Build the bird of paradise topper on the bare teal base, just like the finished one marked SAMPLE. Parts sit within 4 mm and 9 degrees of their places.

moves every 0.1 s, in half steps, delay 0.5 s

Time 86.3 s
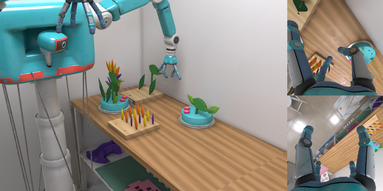C521 R453538478500600500583499556126t500427623i572500623m500572623r428500623e390516462 L539635660497600499584503554024t500518623i596500608m500481623r407500611e513519639

L482498525t500497500m500503500r497500497
L466500550t500496500m500504500
L452500572499500497500t500496500m500504500
L443500586t500499500m500501500r497500497
L438500593499500497500t500494497i499500501m500509496r498500498
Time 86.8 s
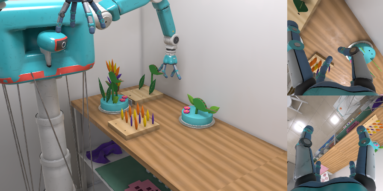C521 R453537479501600500583499556126t500427623i572500623m500572623r428500623e390516462 L539635660497600499584503554024t500518623i596500608m500481623r407500611e513519639

L436500592499500497500t500499500i501500500m500502500r497500497
L438500593t500495498i499500501m500508497r497500497
L438500593502500496500t500490495i495500504m500514492r499500499
L436500592t500499500i499500500m500501500r496500497
L436500592499500497500t500497499i501500500m500505498r498500498
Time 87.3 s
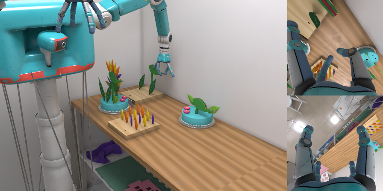C521 R453537479501600500583499556126t500427623i572500623m500572623r428500623e390516462 L529636674498600498584503555017t500514623i596500608m500484623r407500611e513522641

L436502592t500507504i504500497m500492505r494500495
L439506586501498498500m500493504r497500497
L455520561501498498500i503500497
L474532532r497500497
L491524511r498500498
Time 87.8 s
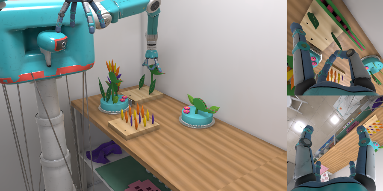C521 R453537479501600500583499556126t500427623i572500623m500572623r428500623e390516462 L512636699500600498583501555000t500507619i591500613m500495618r408500613e509532650

Lr498500498
L500498500
Lr498500498
Lr498500498
Lr498500498
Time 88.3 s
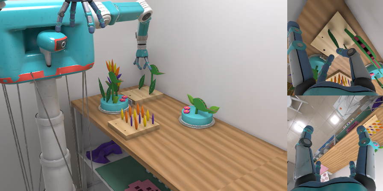C521 R453537479501600500583499556126t500427623i572500623m500572623r428500623e390516462 L499641717501600497583501556012t500513623i595500610m500488623r407500612e499545661

hold
hold
L503518497r496500497
L507538494
L507554494e489544504
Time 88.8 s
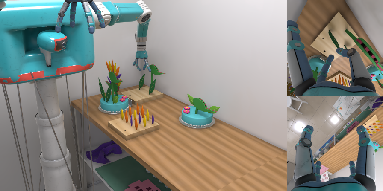C521 R453537479501600500583499556126t500427623i572500623m500572623r428500623e390516462 L499642718501600498583501556013t500513623i596500609m500487623r409500613e498546662

L503556499r497500497e486550502
L498536499r497500497e490536502
Lr497500497
L500498500r498500498
hold
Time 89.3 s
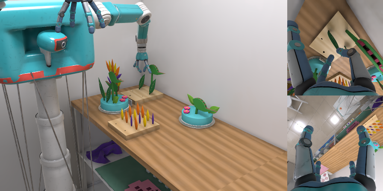C521 R453537479501600500583499556126t500427623i572500623m500572623r428500623e390516462 L500646717501600498583501556013t500513623i596500609m500487623r408500612e497548662

L500500500t500495500m500504500r497500497
L500516500t500494500m500505500
L500530500t500494500m500505500
L498524499t500494500m500506500
Lt500495500m500506500
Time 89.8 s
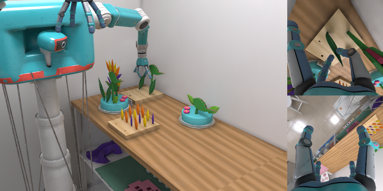C521 R453537479501600500583499556126t500427623i572500623m500572623r428500623e390516462 L500654717501600498583501556013t500513623i596500609m500487623r407500611e496556663

Lt500498499m500503499
Lt500492494i498500502m500513491r497500498
L499500502t500484488i496500504m500523482r500500499
L499496502t500480485i495500504m500528477r503500502
L500482500i495500504m500526479r505500504
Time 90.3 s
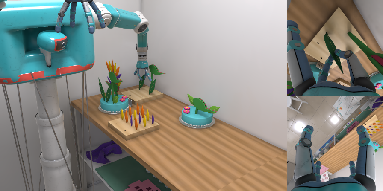C521 R453537479501600500583499556126t500427623i572500623m500572623r428500623e390516462 L500659717501600498583501556002t500507624i596500609m500492624r408500612e494560663

L502468501t500481487i495500504r505500504
L502460501t500482487i495500504r506500504
L501458498i494500504r506500504
L500470500500502500500i494500504r506500504
Lr506500503
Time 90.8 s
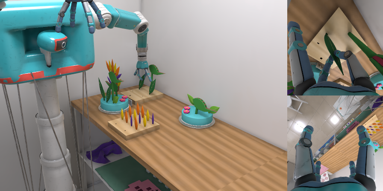C521 R453537479501600500583499556126t500427623i572500623m500572623r428500623e390516462 L500659717501600498583501556000t500505623i593500611m500494623r408500612e494560663

Li495500503m500526479
hold
Lr504500502
hold
hold
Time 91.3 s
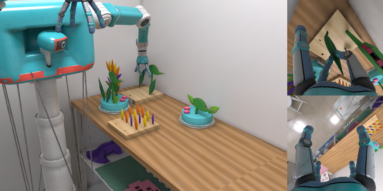C521 R453537479501600500583499556126t500427623i572500623m500572623r428500623e390516462 L501650717501600498583500555000t500505622i585500617m500494623r416500618e497552662

L500472500
L503442497500504500500
L512418483500516500500
L519412467498530499500
L529428450498544499500
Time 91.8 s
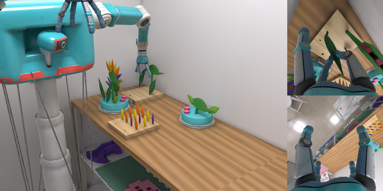C521 R453537479501600500583499556126t500427623i572500623m500572623r428500623e390516462 L500650717501600498583501555000t500505622i581500620m500494623r423500621e497552662

L537454438500556500500
L540474432499562502500
L540482432497562501500
L540484432497562501500
L541486433500562500500
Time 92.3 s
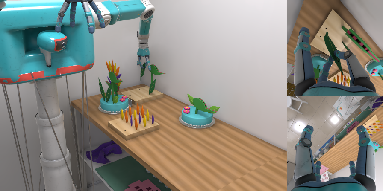C521 R453537479501600500583499556126t500427623i572500623m500572623r428500623e390516462 L503635713501600497589500545000t500505622i580500620m500494623r424500622e503538657

L541486433500562500500
L543488434497562501500
L544490437497562501500
L547492440500560500500
L549494441500560500500
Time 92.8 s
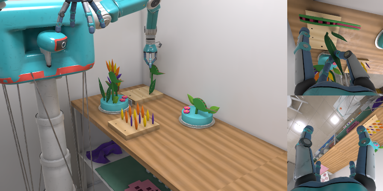C521 R453537479501600500583499556126t500427623i572500623m500572623r428500623e390516462 L513627695498600496600501491000t500505622i580500620m500494623r424500622e510524646

L550494444500560500500
L553496445500560500500
L555500446500562500500
L558502450500562500500
L559502452499560502500
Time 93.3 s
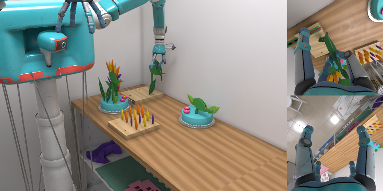C521 R453537479501600500583499556126t500427623i572500623m500572623r428500623e390516462 L525625677496600498578502437000t500505622i580500620m500494623r424500622e513515637

L560504455499560502500
L561508457500560500500
L565510459500562500500
L564512461500562500500
L566512462500562500500
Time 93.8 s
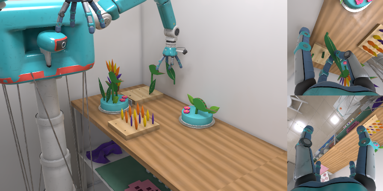C521 R453537479501600500583499556126t500427623i572500623m500572623r428500623e390516462 L540625662495600501530502405000t500505622i580500620m500494623r424500622e514513633

L566512462503560499500
L566512462503560499500
L564516461500562500500
L560534464500558500500
L552552469500550500500
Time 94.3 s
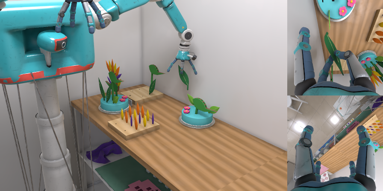C521 R453537479501600500583499556126t500427623i572500623m500572623r428500623e390516462 L558628650495600503473502404000t500505622i580500620m500494623r424500622e515520637

L530558478502532501500
L511550490503514499500
L501528498501504498500
L499508502
hold
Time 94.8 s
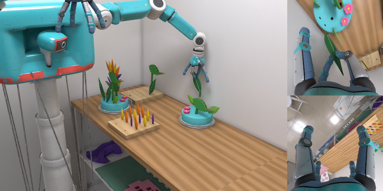C521 R453537479501600500583499556126t500427623i572500623m500572623r428500623e390516462 L576633639498600506426502433000t500505622i580500620m500494623r424500622e516541642

hold
hold
hold
hold
hold
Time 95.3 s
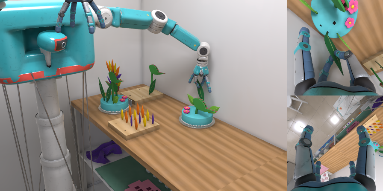C521 R453537479501600500583499556126t500427623i572500623m500572623r428500623e390516462 L580643636498600507416503445000t500505622i580500620m500494623r424500622e518555638

L497502501
L496506500
L496512500500502500500
L497514501
L499518502
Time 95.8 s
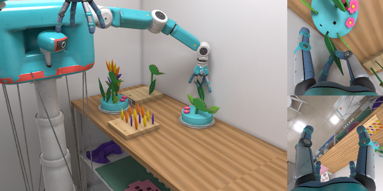C521 R453537479501600500583499556126t500427623i572500623m500572623r428500623e390516462 L580643636499600507416503445000t500505622i580500620m500494623r424500622e518555638

L500520500
L498518499
L500512500
L499506502
hold
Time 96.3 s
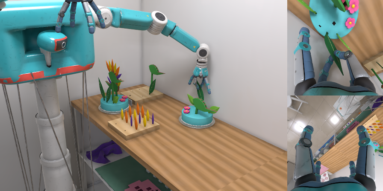C521 R453537479501600500583499556126t500427623i572500623m500572623r428500623e390516462 L580646636499600507416503446000t500505622i580500620m500494623r424500622e518557637

hold
L499496502
hold
hold
hold
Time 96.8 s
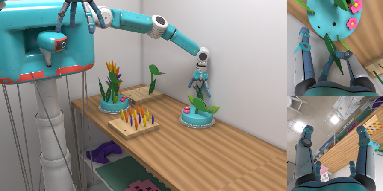C521 R453537479501600500583499556126t500427623i572500623m500572623r428500623e390516462 L580651636499600507416503446000t500505622i580500620m500494623r424500622e518562635

L499498502t500491495m500515491
L499500502t500499500m500501500
Lt500501500m500499500
Lt500502499m500497499
Lt500504499m500497499
L500494500t500505500i504500497m500495500r494500497
L500472500t500505500i509500494r488500493
L499450502i511500493r486500491
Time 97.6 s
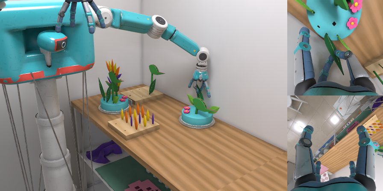C521 R453537479501600500583499556126t500427623i572500623m500572623r428500623e390516462 L580651636499600507416503446000t500506623i580500620m500493623r424500622e518562635

L499436502i511500492r489500493
L496430505i508500494r491500493
L477436522504500502500t500500501r493500495
L453452545508500506500
L432478562509500509500i502500498
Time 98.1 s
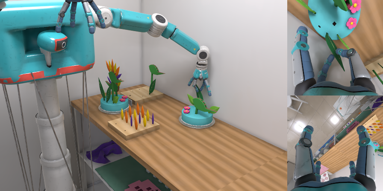C521 R453537479501600500583499556126t500427623i572500623m500572623r428500623e390516462 L580647636499600507416503446011t500512623i585500617m500488623r417500618e518560636

L422500570511500509500r499500499
L420510575513498510500i501500499
L420512574513500510500i503500497
L419512573513500510500
L419512573513500510500i503500497
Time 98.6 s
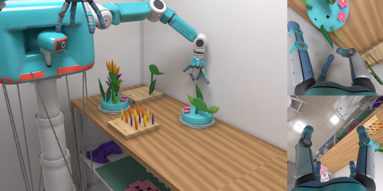C521 R453537479501600500583499556126t500427623i572500623m500572623r428500623e390516462 L573633643496599511416503446013t500513623i595500610m500487623r404500609e516541642

L419512573511500509500i503500497
L419512573511500509500i502500498
L418512575514500508500
L419512573514500508500
L418514570513500510500
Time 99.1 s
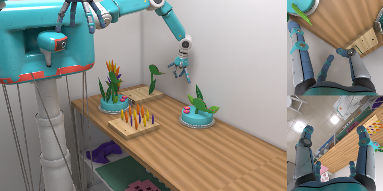C521 R453537479501600500583499556126t500427623i572500623m500572623r428500623e390516462 L551636662487596523416501446013t500513623i594500610m500487623r404500608e514529643

L423518568513500510500
L445528549510500507500i502500498
L468536527505500504500
L487524509
L497508503i502500498
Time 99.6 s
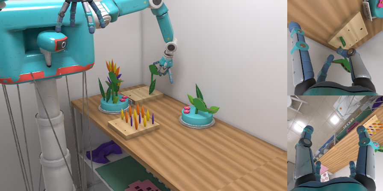C521 R453537479501600500583499556126t500427623i572500623m500572623r428500623e390516462 L529640682479592534416500446013t500513623i594500611m500487623r404500608e512528644

hold
hold
Li502500498
hold
Li504500496
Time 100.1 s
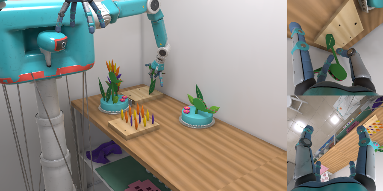C521 R453537479501600500583499556126t500427623i572500623m500572623r428500623e390516462 L518647691474589539416499446013t500513623i593500612m500487623r404500608e509535651

hold
hold
L499514502
L497532501500498500500
L498540499
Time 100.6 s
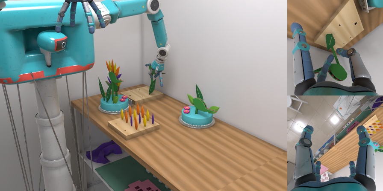C521 R453537479501600500583499556126t500427623i572500623m500572623r428500623e390516462 L518647691474589539416499446013t500513623i591500613m500487623r404500608e509535651

L500536500
L498522499
L498506499
hold
hold
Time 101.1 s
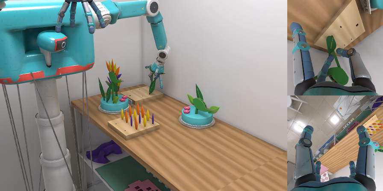C521 R453537479501600500583499556126t500427623i572500623m500572623r428500623e390516462 L518652691474589538416499445013t500513623i592500612m500487623r404500608e508538652

L500508500t500495500m500504500
L498518499t500494500m500505500
L497514501t500494500m500505500
Lt500494500m500506500
Lt500495500m500506500
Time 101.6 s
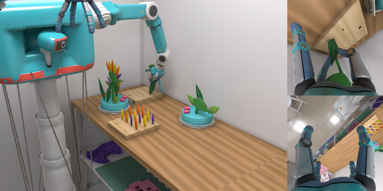C521 R453537479501600500583499556126t500427623i572500623m500572623r428500623e390516462 L518656691474589539416499445013t500513623i592500612m500487623r404500608e507543654

Lt500496498m500506497
Lt500489492i502500498m500517489r504500503
L499496502t500482486i499500500m500525479r505500504
L500484500t500480485i497500502m500527478r505500504
L501468498i497500503m500527479r505500504
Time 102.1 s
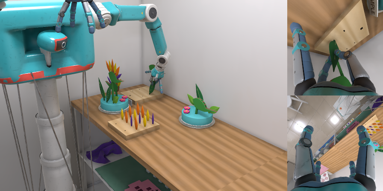C521 R453537479501600500583499556126t500427623i572500623m500572623r428500623e390516462 L518659691474589539416499445001t500506624i592500612m500491624r404500608e506546654

L502458501i498500502r505500504
L500458500i499500501r506500504
L500472500i498500501r506500504
L500488500r506500504
Lr506500503
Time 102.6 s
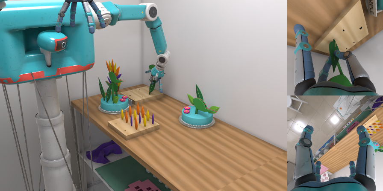C521 R453537479501600500583499556126t500427623i572500623m500572623r428500623e390516462 L518657691474589538416499445000t500504623i587500616m500493623r408500612e506545654

Li497500502r506500503
Li496500502r505500503
Lr505500503
hold
Li497500501r502500501
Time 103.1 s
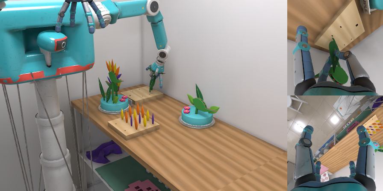C521 R453537479501600500583499556126t500427623i572500623m500572623r428500623e390516462 L518650691474589539416499445000t500504623i584500618m500493623r416500618e508537652

L500494500
L498480490i496500502
L498466475
L498472446
L495486419
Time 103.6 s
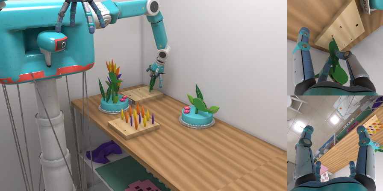C521 R453537479501600500583499556126t500427623i572500623m500572623r428500623e390516462 L518650691474589539416499445000t500504623i580500620m500493623r424500622e508537652

L495496405
L495498410
L496498428
L495498447
L497498472
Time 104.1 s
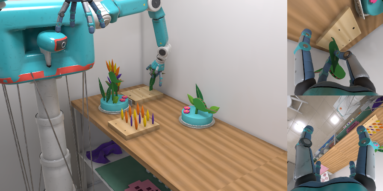C521 R453537479501600500583499556126t500427623i572500623m500572623r428500623e390516462 L518645682474589539416499445000t500504623i576500622m500493623r424500622e511531648

L500498491
hold
hold
hold
hold
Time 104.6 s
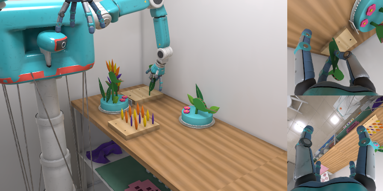C521 R453537479501600500583499556126t500427623i572500623m500572623r428500623e390516462 L516645663474589538416499445000t500504623i576500622m500493623r424500622e513528643

hold
L498500504
hold
L497498501
hold
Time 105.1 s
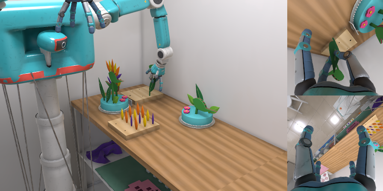C521 R453537479501600500583499556126t500427623i572500623m500572623r428500623e390516462 L516645662474589538416499445000t500504623i576500622m500493623r424500622e513528643

hold
B503500500
B514500500
B529500500
B541500500
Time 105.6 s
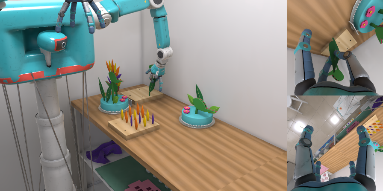C521 R453537479501600500583499556126t500427623i572500623m500572623r428500623e390516462 L516645663474589538416499445000t500504623i576500622m500493623r424500622e513528643

B551500500
B556500500
B557500500
B553500500
B545500500
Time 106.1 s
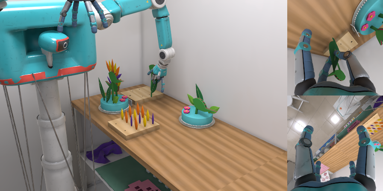C521 R457537473501600500583499556126t500427623i572500623m500572623r428500623e394516456 L520645656474589538416499445000t500504623i576500622m500493623r424500622e517528637

B533500500
B518500500
hold
hold
hold
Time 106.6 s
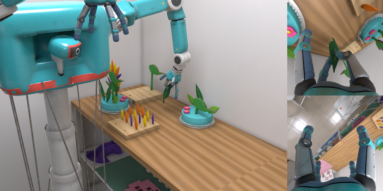C521 R474537447501600500583499556126t500427623i572500623m500572623r428500623e410516433 L537645631474589539416499445000t500504623i576500622m500493623r424500622e533528614

hold
hold
hold
hold
L506476501
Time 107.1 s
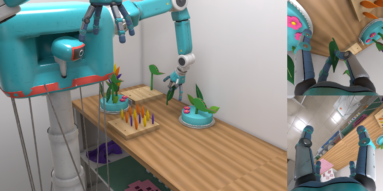C521 R477537443501600500583499556126t500427623i572500623m500572623r428500623e415516425 L540645627474589538416499445000t500504623i576500622m500493623r424500622e538528606

L520456496
L548452487498500499500
L574458483
L587462483498500499500
L589468483498500499500
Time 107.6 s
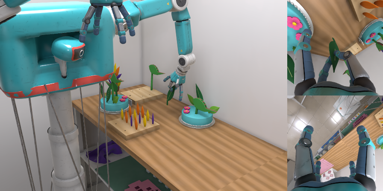C521 R477537443501600500583499556126t500427623i572500623m500572623r428500623e415516425 L541645626474589538416499445000t500504623i576500622m500493623r424500622e538528606

L590482482
L592496481498500499500
L592512482499500497500
L586526484499500497500
L582534484
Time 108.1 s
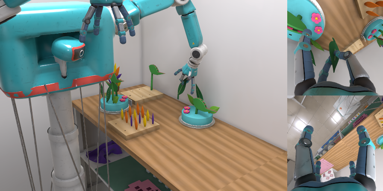C521 R478537443501600500583499556126t500427623i572500623m500572623r428500623e415516425 L558633623475589538416499445000t500504623i576500622m500493623r424500622e539521601

L575538484498500499500
L562532484
L544522489
L523510497
hold
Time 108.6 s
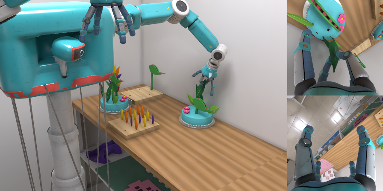C521 R477537443501600500583499556126t500427623i572500623m500572623r428500623e415516425 L583636617476590536416500445000t500504623i576500622m500493623r424500622e540539607

hold
hold
L500498500
hold
hold
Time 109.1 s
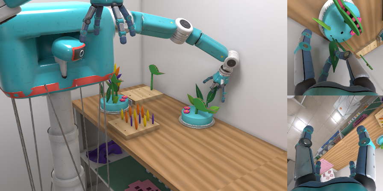C521 R478537442501600500583499556126t500427623i572500623m500572623r428500623e415516425 L596642614476590536416500445000t500504623i576500622m500493623r424500622e544561597

hold
hold
hold
L501496498
hold
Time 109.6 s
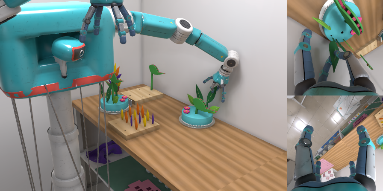C521 R478537442501600500583499556126t500427623i572500623m500572623r428500623e415516425 L596642615477590536416500445000t500504623i576500622m500493623r424500622e544561597

hold
hold
L502506496
L501514492
L501516494
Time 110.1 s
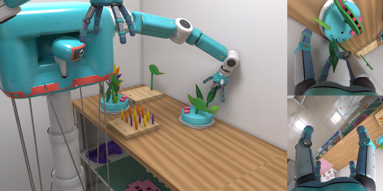C521 R478537442501600500583499556126t500427623i572500623m500572623r428500623e415516425 L596642614477590536416500445000t500504623i576500622m500493623r424500622e544561597

L499516502
L498518504
L499520502t500482487m500528478
L500518500
L500512500
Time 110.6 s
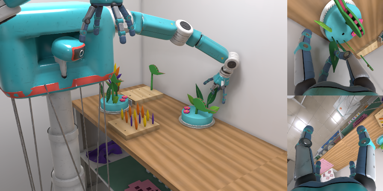C521 R478537442501600500583499556126t500427623i572500623m500572623r428500623e415516425 L596644613477590536416500445000t500504623i576500622m500493623r424500622e544563595

L497504501
L497500501
hold
hold
hold
